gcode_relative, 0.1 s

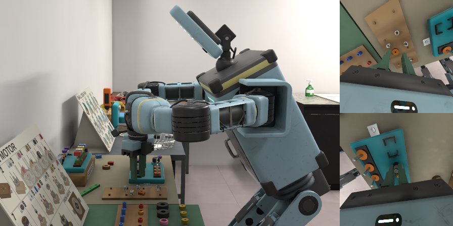R 446 15 844, 1 -1 -100, 100 -4 1, 11. L 447 208 872, 0 0 -100, -64 -77 0, 29. Base. Camera 446 1525 1297, -8 -98 -16, -100 7 2

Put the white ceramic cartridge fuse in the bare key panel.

T1 G91 G1 X0.0 Y0.0 Z0.0 A0.0 B0.0 C0.0 S0.0
T2 G91 G1 X-3.7 Y2.5 Z-4.0 A0.0 B0.0 C0.0 S34.5
